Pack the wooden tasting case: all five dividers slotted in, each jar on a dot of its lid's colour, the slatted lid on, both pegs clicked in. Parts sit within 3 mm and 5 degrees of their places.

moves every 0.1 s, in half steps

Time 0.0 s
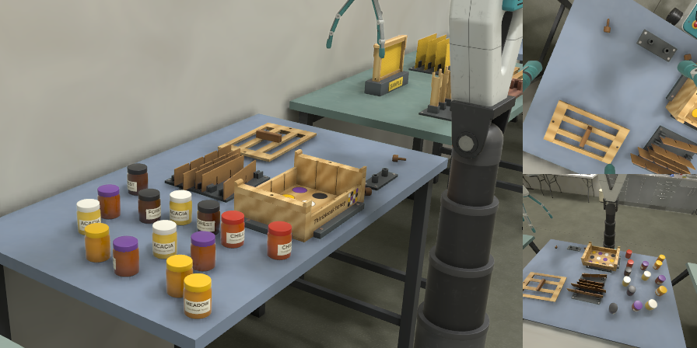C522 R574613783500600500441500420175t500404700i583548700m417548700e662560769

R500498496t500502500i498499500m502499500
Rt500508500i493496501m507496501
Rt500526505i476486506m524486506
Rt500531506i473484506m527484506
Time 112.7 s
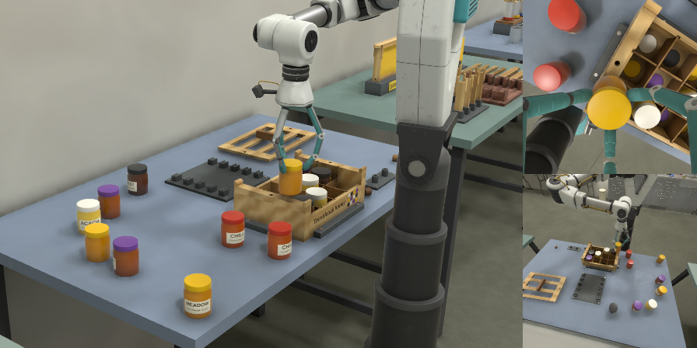C522 R522655661500600500558501582046t500470699i525515699m474515699e566571734

R604500623
R604498623
R604498623i486491496m514489496
R604498621
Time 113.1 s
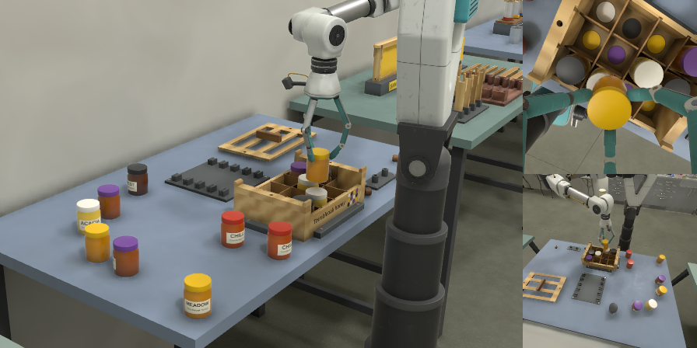C522 R540656682500600500558501582046t500470699i525515699m474515699e599563740

R600498619
R588498604
R568498580
R544498550
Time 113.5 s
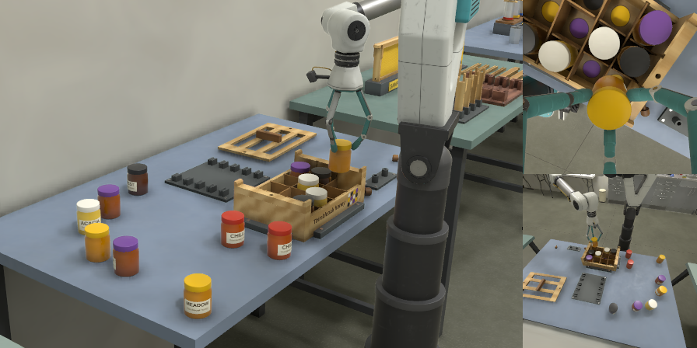C522 R553656699500600500557501582046t500470699i525515699m474515699e626553736

hold
hold
R502496498
hold
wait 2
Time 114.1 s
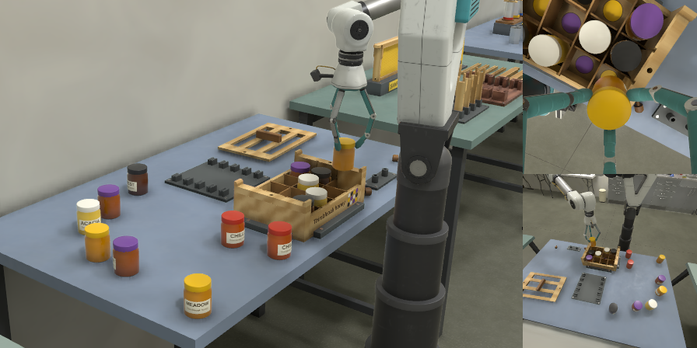C522 R555656701500600500558500582046t500470699i525515699m474515699e631551735

hold
R500496496
R499496494
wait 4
R502506498
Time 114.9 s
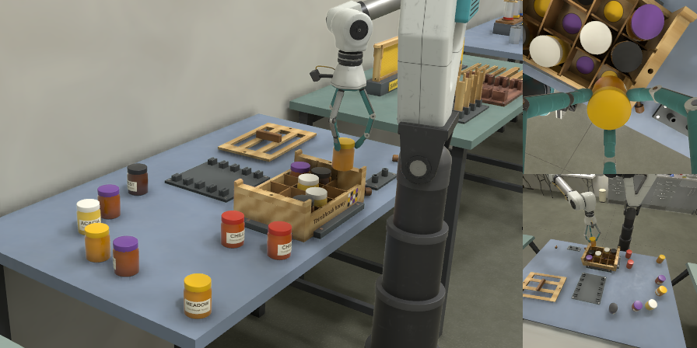C522 R555656701500600500558500582046t500470699i525515699m474515699e630552735

R504518498
R504544498
R502566498
R502584496
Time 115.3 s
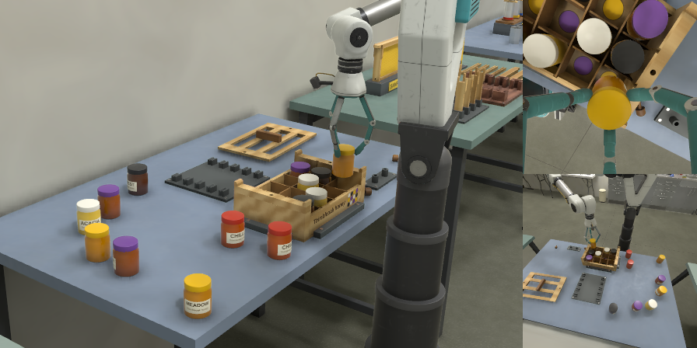C522 R555662701500600500558500582046t500470699i525515699m474515699e628553735

R500590496
R502580496
R500562496
R500540496i487490496
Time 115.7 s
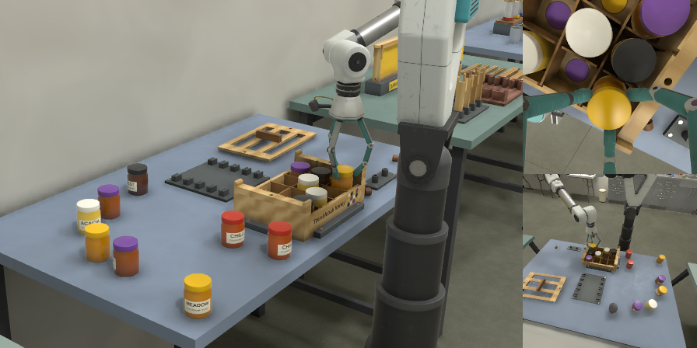C522 R555676701500600500558500582046t500470699i525515699m474515699e622558737

R502522498
R500510498
hold
R502500498
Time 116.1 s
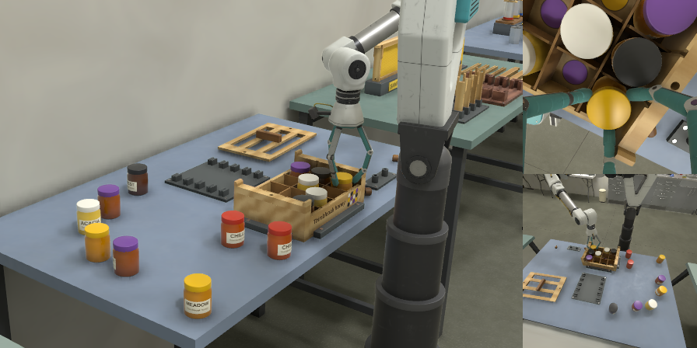C522 R555679701500600500558500582047t500470699i525514699m474514699e620559737

hold
R502498498
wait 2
Rt500506499i493495498m507495498
Rt500501500i500500501m500500501
R502496498t500499500i501501500m499501500
R500492498t500499500i501501500m499501500
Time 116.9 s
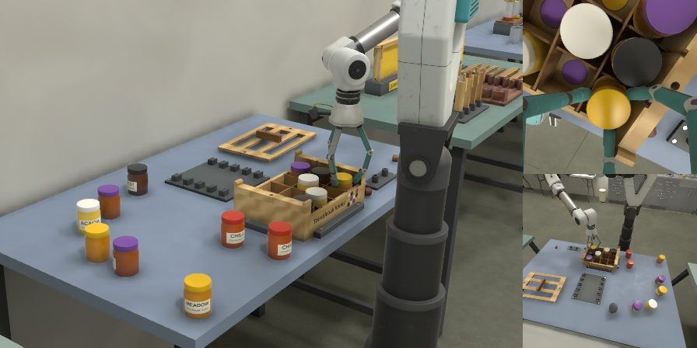C522 R555679701500600500558500582049t500468699i527514700m473515700e621559737

R500476498t500498499i502501499m498501499
R498456496t500499500
R483438483i501501500
R463432467500502500500m500502500
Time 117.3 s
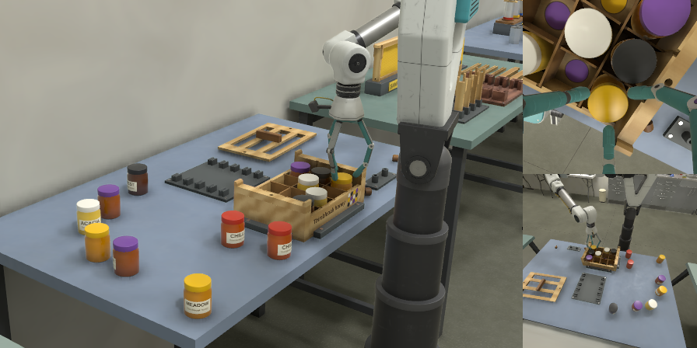C522 R555674700500600500558500582053t500466699i528515699m471515699e622557737

R427450440500504500500i501501500m499501500e426518516
R395474417500506500500i501501500
R372492399500508500500
R363500392500508500500i501501500
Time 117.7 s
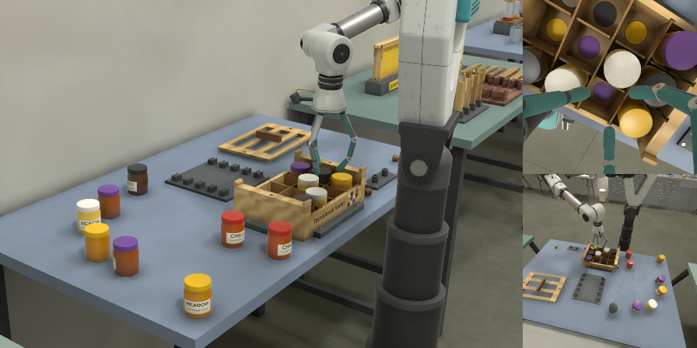C522 R540668689500600500560500580055t500466699i529516699m470516699e605563740

R361502388500510500500
R363502388500508500500m500501500
R363504388500508502500e327548455
R363504390500508502500e334540442
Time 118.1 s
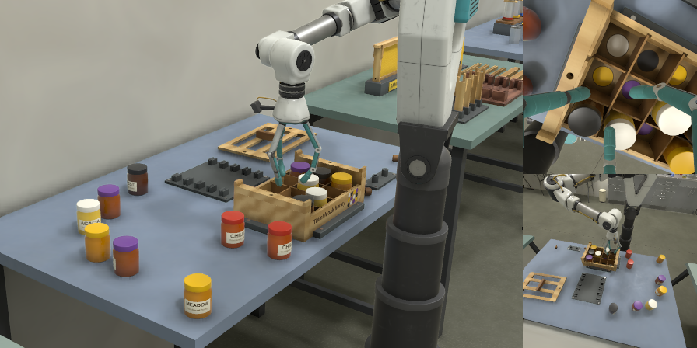C522 R517669671501600500564500577055t500466699i530517699m470517699e573573735

R363504390500510502500
R365504390500510502500
R365504390500508502500
R365504390500508502500
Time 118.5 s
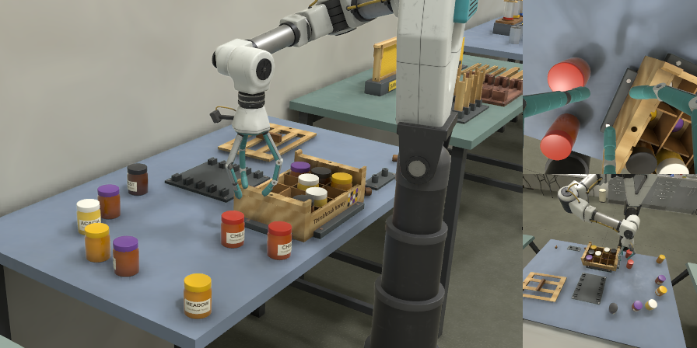C522 R494670654500600500568500573055t500466699i530517699m470517699e547579722

R365504390500508502500
R363506390500508502500
R363506390500508502500
R363506390500508502500
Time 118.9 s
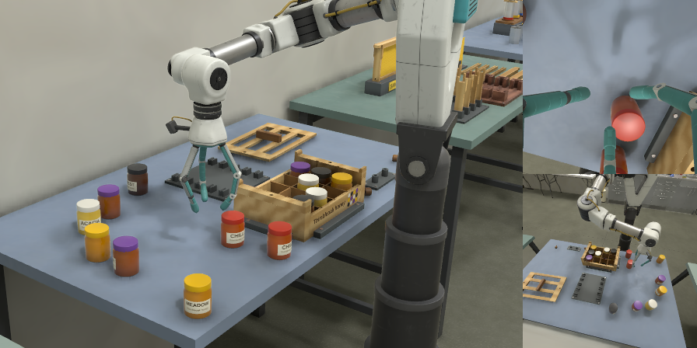C522 R471672636501600500571500570055t500466699i530517699m470517699e527583703

R365506390500508502500
R365506392500508502500
R366506394502508502500
R374506399502508502500
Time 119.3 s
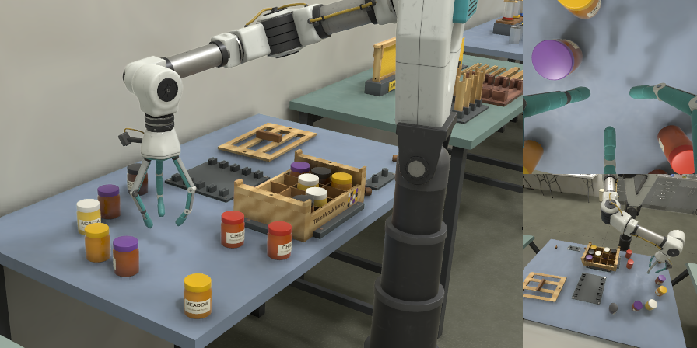C522 R449673619501600500574499567055t500466699i530517699m470517699e512584678

R397504417502508504500
R425502440500506504500
R459500466
hold
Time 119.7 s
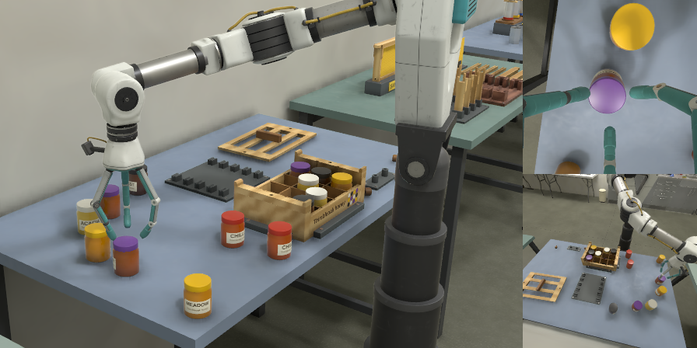C522 R434674607501600500577499564055t500466699i530517699m470517699e506582657

hold
R500498498
hold
hold
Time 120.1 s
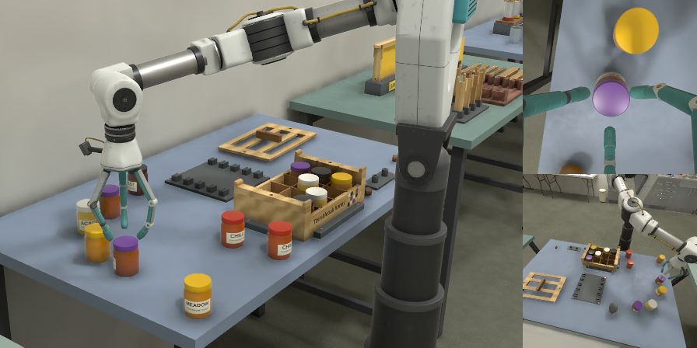C522 R433674606500600500577500564055t500466699i530517699m470517699e505582656

R502508500t500497500i502502500m498501500
R502518502
R502530502
R500536500
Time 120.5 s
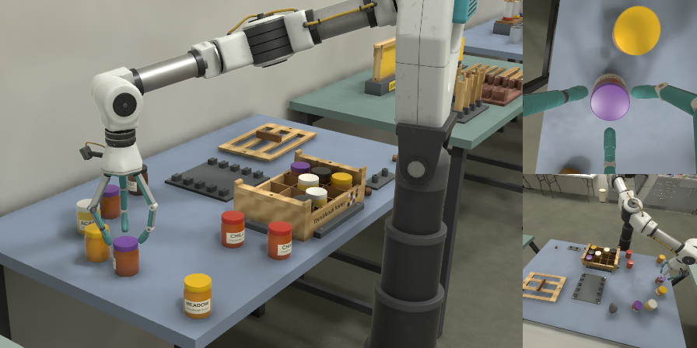C522 R433677607500600500577500564060t500463699i532518699m469518699e506583656

R500532498
R502526498i500500501
R502514498
hold
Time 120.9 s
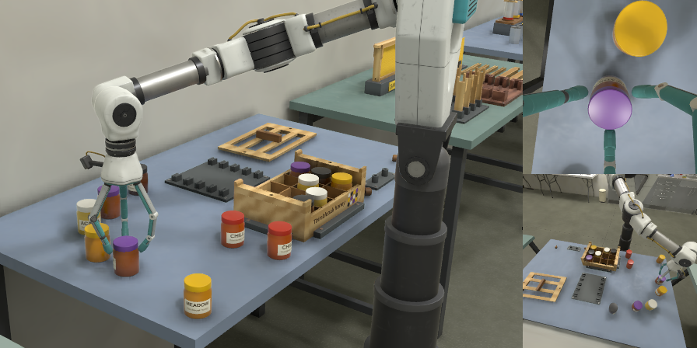C522 R433681607500600500577500564060t500463699i532518700m469518699e506585653

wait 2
Rt500502501i497498500m502499501
Rt500505501i495497500m503498501
Rt500505500m504498501
Rt500506500i495497500m505497500
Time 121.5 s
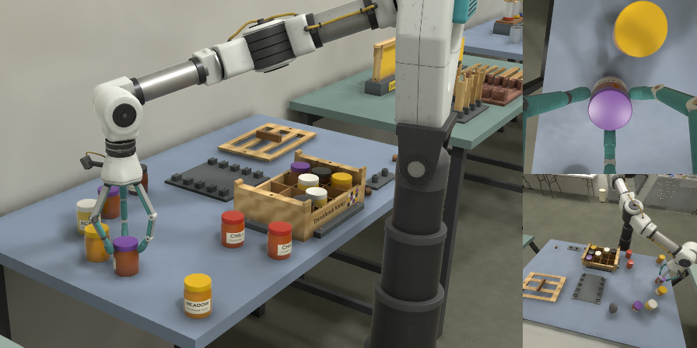C522 R433682607500600500577500564052t500468700i528516700m471517700e506585653

Rt500506500i495497500m505497500
Rt500501500i499499500m501500500
Rt500505498i493496498m507496498
Rt500510497i487492496m513492496
R502496498t500514496i483490494m518489494
R502478498m517490495
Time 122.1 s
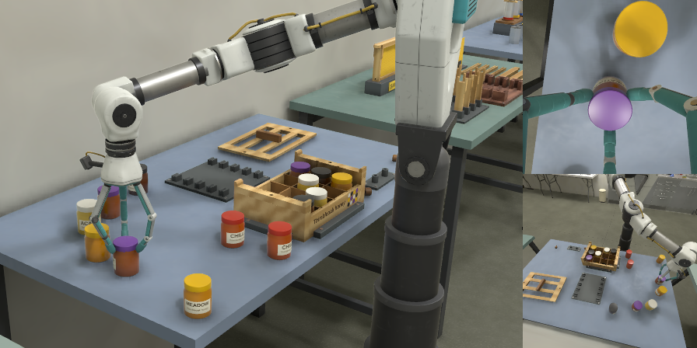C522 R433682607500600500577500564046t500471699i526515699m473515699e506585653

R502458498
R500430498t500512497
R502410498
R506398501
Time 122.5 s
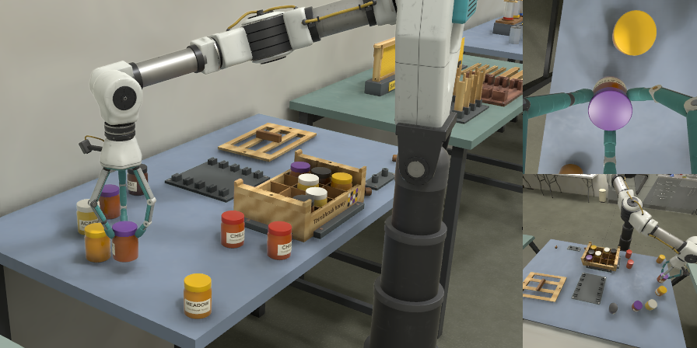C522 R433671607500600500577500564046t500471699i526515699m473516700e505582657

R514398505
R536408523500502498500
R561424541500504498500
R595448566500506500500
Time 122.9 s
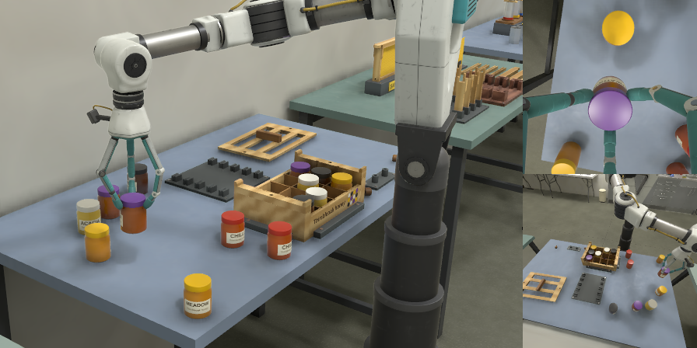C522 R439657611500600500578500563046t500471699i526515699m473516700e506575668

R619472584500508500500
R636488596500510500500i483492495
R642494600500510498500
R642496598500510498500
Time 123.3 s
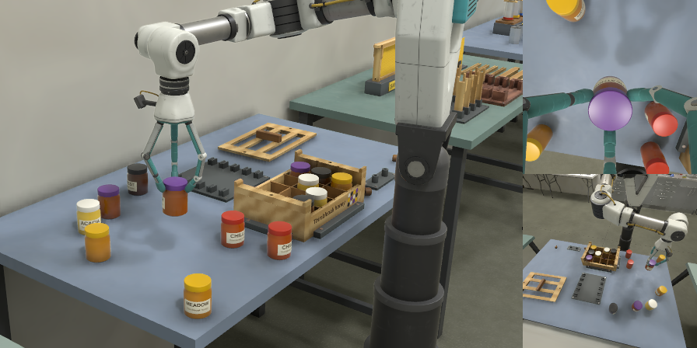C522 R460655627499600500581501559046t500471699i525515699m473515700e516575693

R642496598500508496500
R642498596500508496500
R642498596500510496500
R642498596500510498500
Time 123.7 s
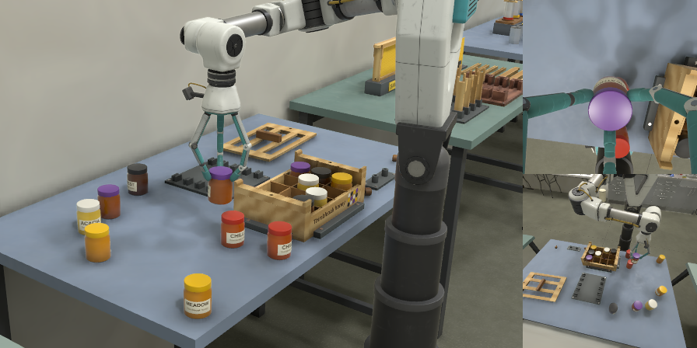C522 R484655644499600500584501555046t500471699i525515699m473515700e533575713

R642496596502510498500
R642496596502508498500
R642496596502508498500
R640496596500510498500
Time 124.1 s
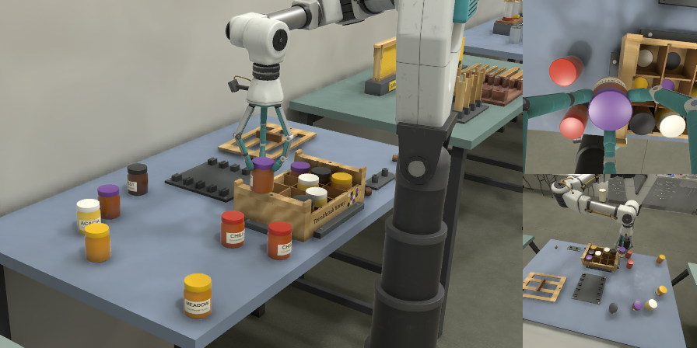C522 R507655660499600500586501550046t500471699i525515699m473515700e556573729

R640496598500510498500
R640494596500510498500
R640496596500508498500
R639496594500508498500
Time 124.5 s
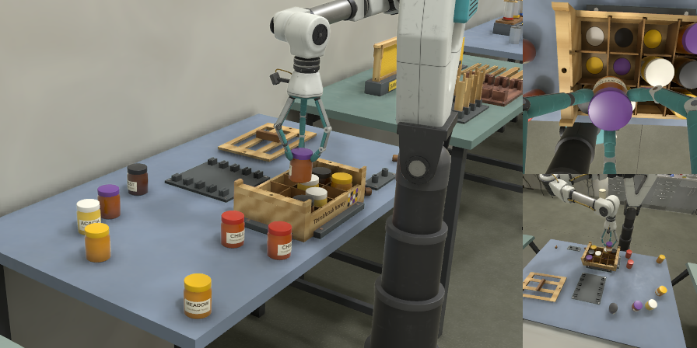C522 R530654677499600500589501546046t500471699i525515699m473515700e587567739

R631500587502508498500
R599514564502506498500i484491495m518491495
R561526539
R527526516500502498500
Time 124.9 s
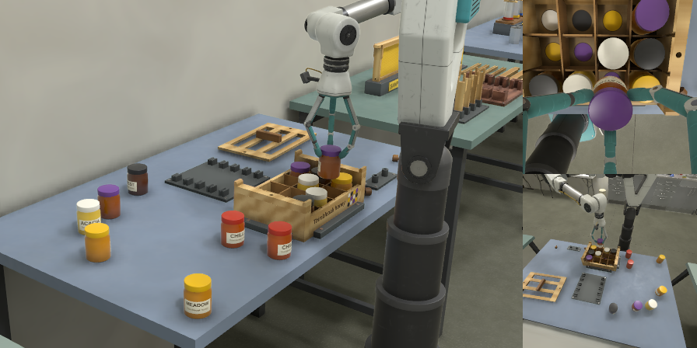C522 R546657688500600500590500543046t500471699i526515699m474516700e612560739

hold
hold
hold
hold
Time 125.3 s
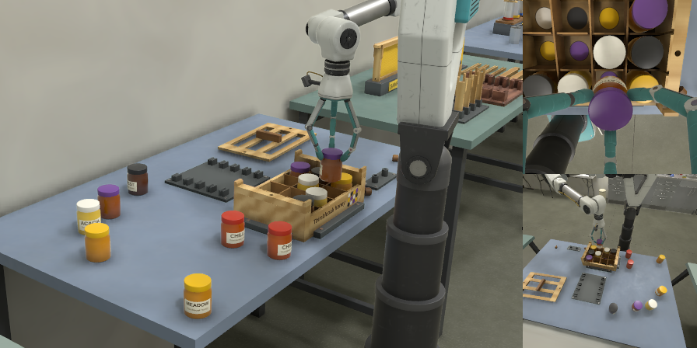C522 R546659688500600500591500542046t500471699i526515699m474516700e613560739

hold
R500504496
R501516494
R501540494
R501562494
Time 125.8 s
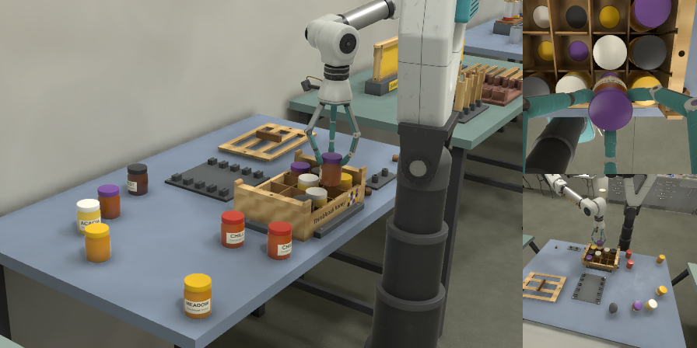C522 R546663688500600500591500542046t500471699i526515699m474516700e612561739

R500578496
R502582496502500500500e476524500
R502570498
R500552498i482492495m517490495
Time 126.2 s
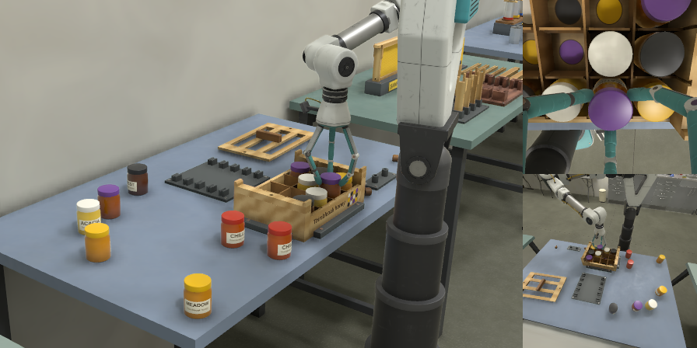C522 R546676688501600501591499542046t500471699i526515699m474516700e607566739

R500530496500500500500
R502518496
R502508496
hold
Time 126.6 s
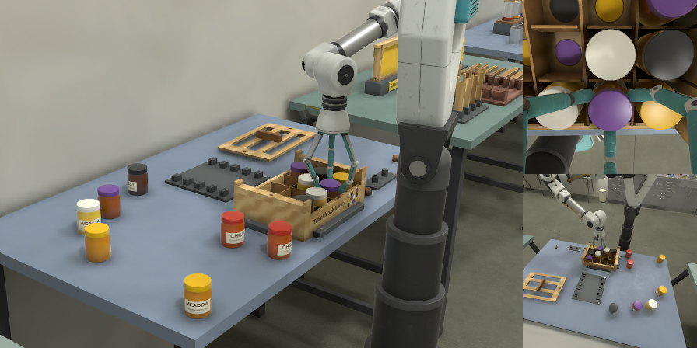C522 R546680688501600500591499542046t500471699i525515699m473516700e606567739

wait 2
Rt500506499i491496498m509495498
Rt500501500i500500501m500500501
R500496496t500499500i501500500m499500500
R500492496t500498500i501501500m499501500
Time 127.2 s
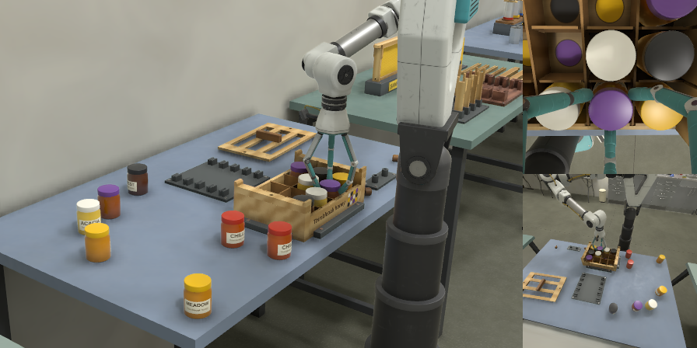C522 R546680688501600500591499542050t500470699i527516700m472517700e606567739

R502478496t500498499i501501499m498501499
R500458496t500498500i501501500
R497436490
R490424477500502500500i501500500
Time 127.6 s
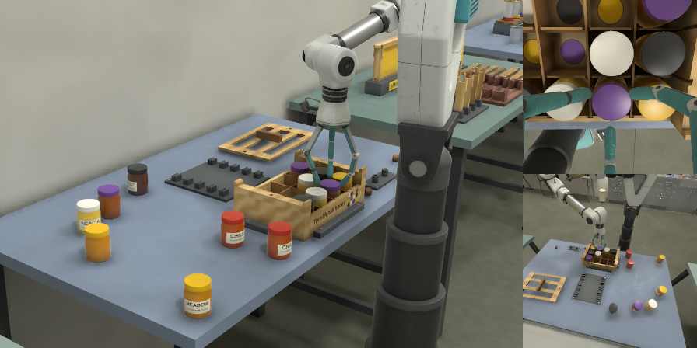C522 R546673687500600500591499542054t500467699i528518700m470518699e607566739

R470430449500504500500t500499500
R453450418500506500500t500499500
R431474386500506500500i501500500
R421494369500508500500t500499500e335566478
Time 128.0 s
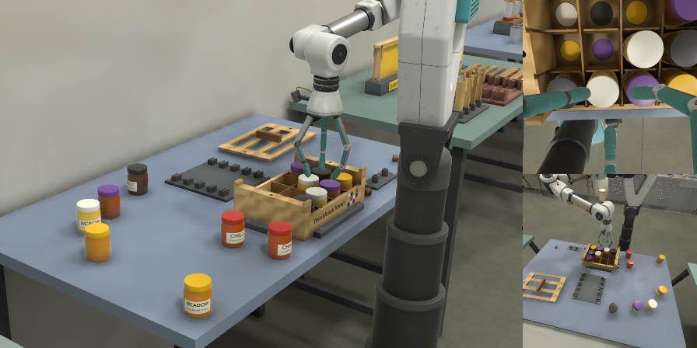C522 R538665674500600500592500539055t500467699i529517700m470518699e596569739

R416504358500508500500e321570461
R416508356500510500500
R416508354500508500500
R416510354500510500500
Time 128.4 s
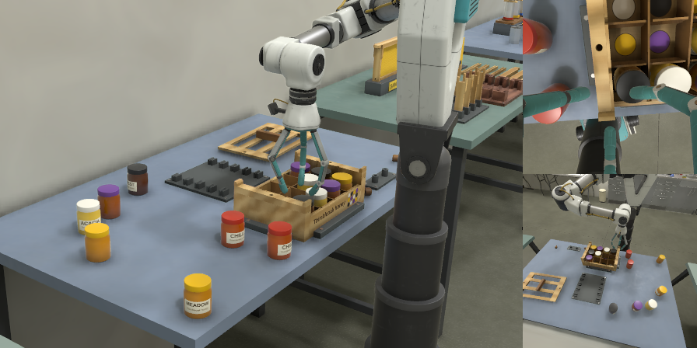C522 R524667651501600500594499535056t500466699i529517700m470518699e565581731

R416510354500508502500
R416510356500510502500
R416508356500508502500e375542387
R416508356500508502500e385534382
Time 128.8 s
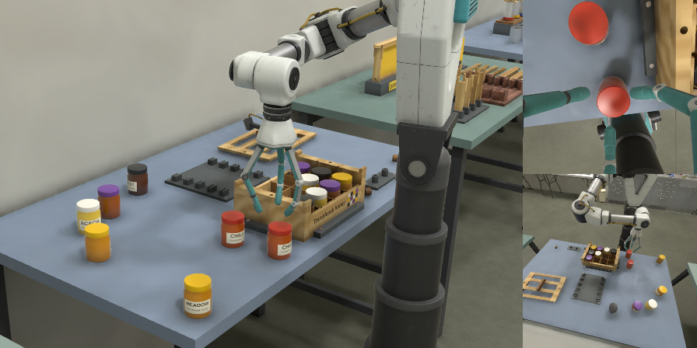C522 R509669628501600500596499530056t500466699i529517700m470518699e541591713

R416510356500508502500e396528377
R416510356500510502500
R418510357500510502500
R418510357500510502500
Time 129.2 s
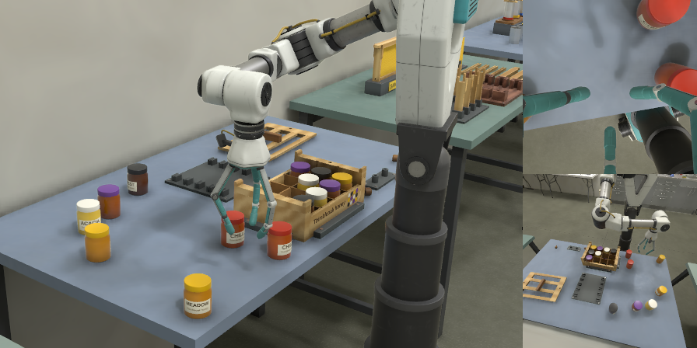C522 R495671604501600501597499525056t500466699i529517700m470518699e524595691

R418510357500508502500
R416510358498508502500
R417508361498508502500
R423508369498508502500
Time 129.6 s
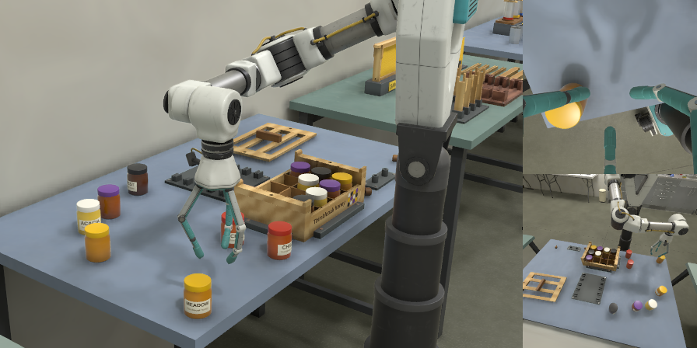C522 R481673581501600501598499520056t500466699i529517700m470518699e514597667

R439506393500508502500
R456504422
R476502456
hold
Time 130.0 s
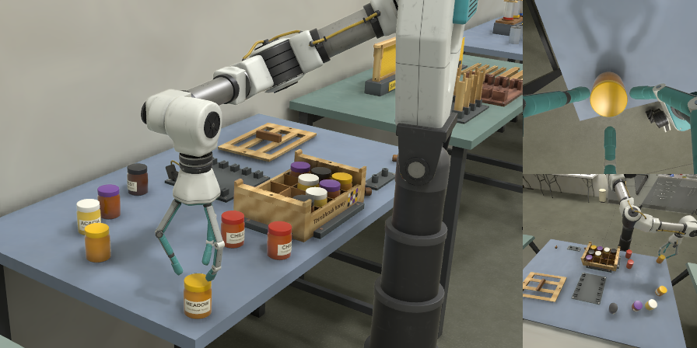C522 R474674569501600501599499517056t500466699i529517700m470518699e510595650

hold
hold
hold
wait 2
R504498500
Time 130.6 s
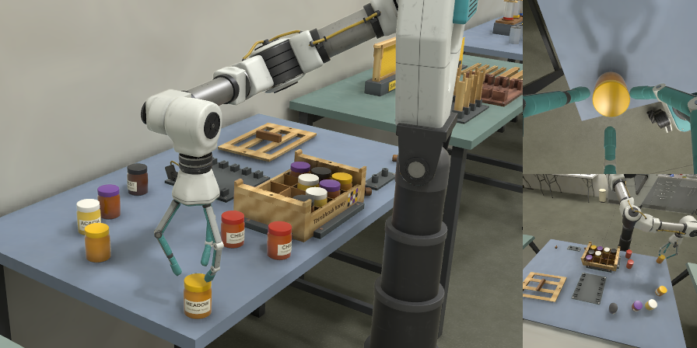C522 R473674568500600500599500517056t500466699i529517700m470518699e510595649

hold
hold
R502500500
hold
hold
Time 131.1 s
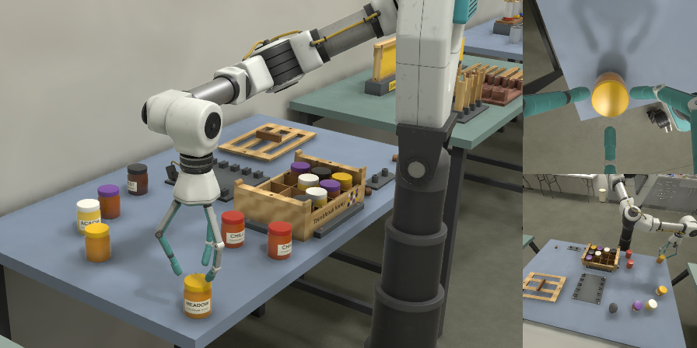C522 R474674569500600500599500517056t500466699i529517700m470518699e511595650

R502508500t500497500i503501500m498501500
R502518500
R502530500i502501500
R500536500
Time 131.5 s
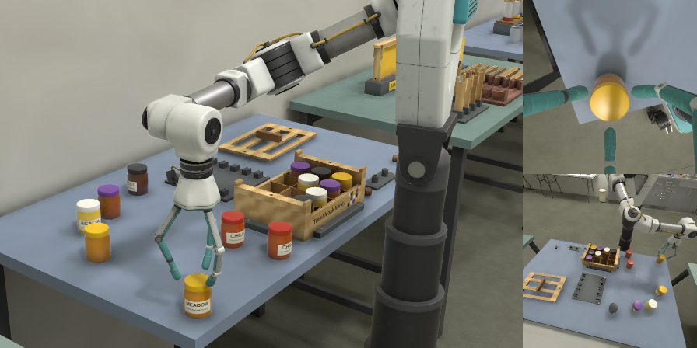C522 R474677569500600500599500517060t500463699i532518700m469519699e511596649

R500534500
R502526500
R502516498
hold
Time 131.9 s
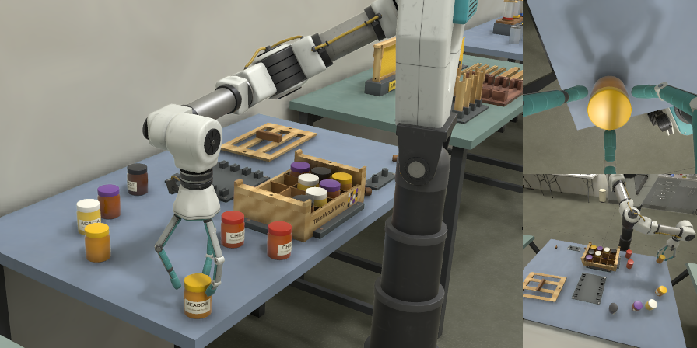C522 R474681569500600500599500517060t500463699i532518700m468519699e512598649

hold
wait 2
Rt500504500i495498500m504497500
hold
Rt500504500i496497500
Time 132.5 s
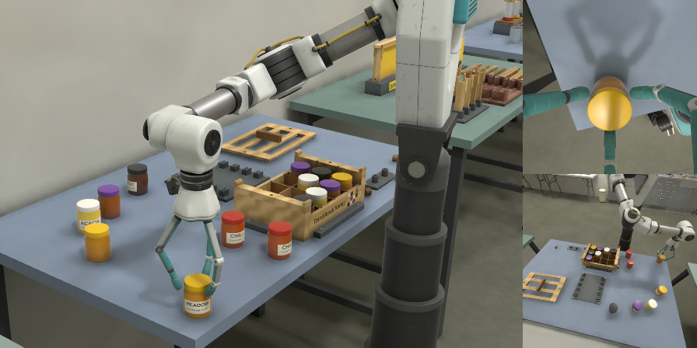C522 R474682569500600500599500517054t500466699i528517700m471517699e512598649

Rt500504500i496497500m504498500
Rt500504500i496497500m500501500
Rt500504500i499500500m499500500
Rt500502500i496498499m505497499
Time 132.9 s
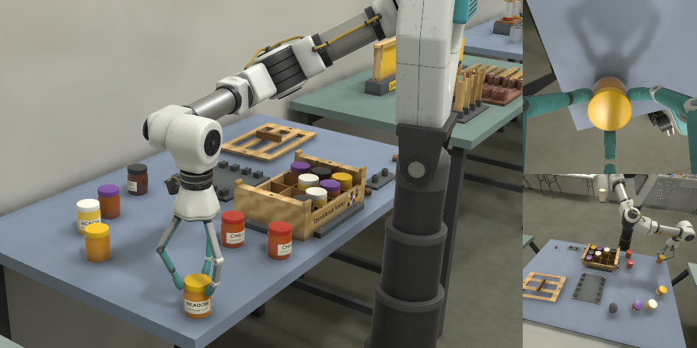C522 R474682569500600500599500517050t500470699i526516700m471517700e512598649

Rt500507499i489494497m511493498
Rt500511497i484490495m517490496
Rt500512497i484490495
R500488498i484490495
R502470498
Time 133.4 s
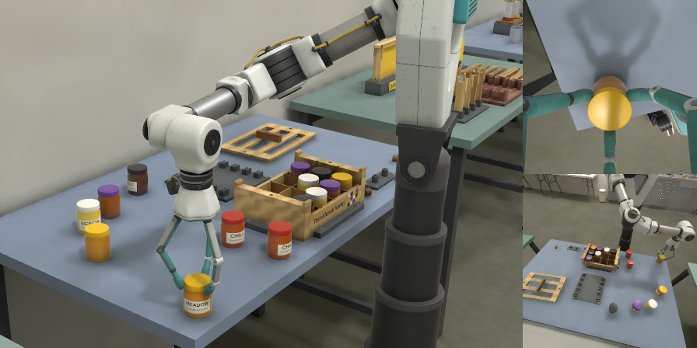C522 R474681569500600500599500517047t500470699i525515699m473515699e512598649

R500444498
R502422498
R502406500
R503398506
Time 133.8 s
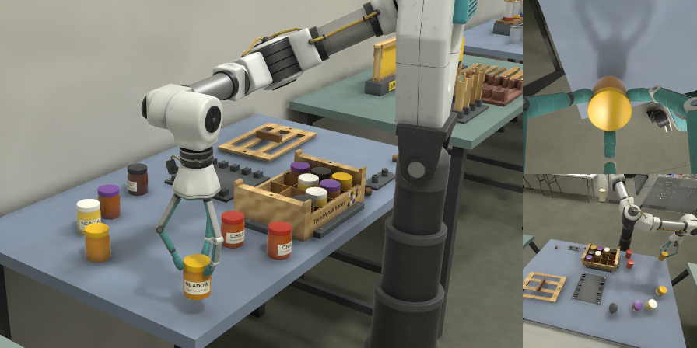C522 R474669569500600500599500517047t500470699i525515699m473515699e510594650

R512404525500502500500e489470535
R524414550500504500500
R539438586500506500500
R550460621500508500500i485489495
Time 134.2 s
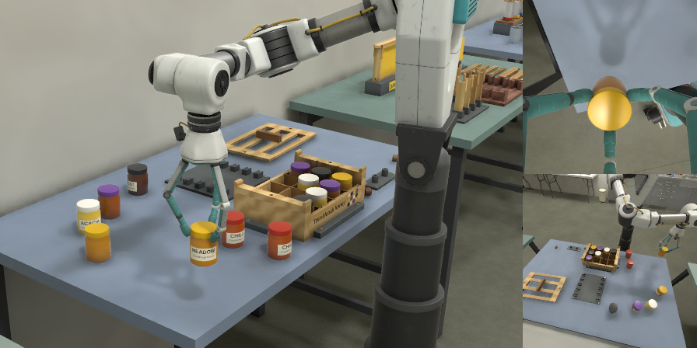C522 R477656578499600500599501515047t500470699i525515699m473515699e509590659

R560480644500510498500
R565490654500512498500
R569492656500512498500
R569494656500512498500
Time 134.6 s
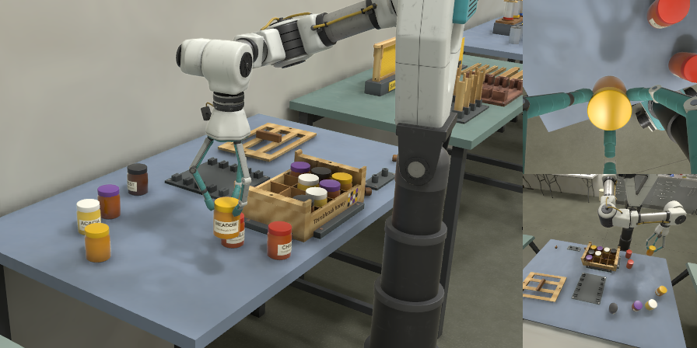C522 R488655604499600499600501508047t500470699i525514699m473515699e517590684

R567494656502512498500
R567494654502512498500
R566494652502512498500
R566494652502512498500
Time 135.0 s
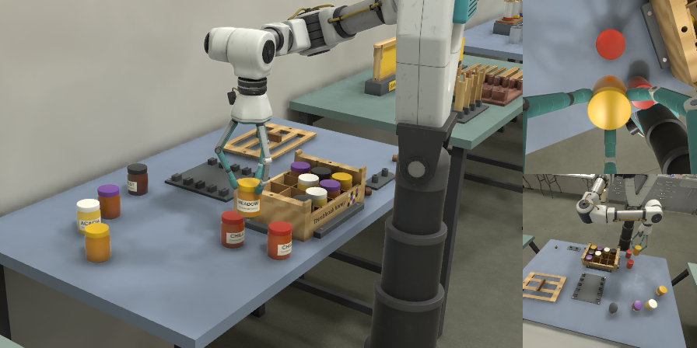C522 R498654630500600500600500502047t500470699i525514699m474516699e534588708

R565494654502512500500
R565492654502510500500
R566492652502510498500
R564492648500510498500
